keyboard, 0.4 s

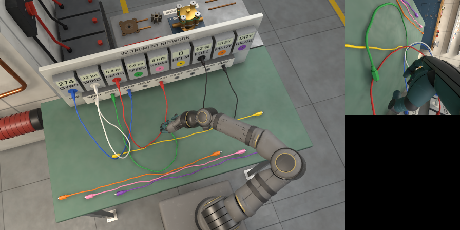R -31 1102 405, -37 71 59, -78 10 -62, 21, tips 14 16 91, 13 63 92, 5 36 62. Base. Camera 1181, -1 93 37, 100 1 0

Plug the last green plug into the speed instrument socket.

> a1 f30 w2 i1 e3
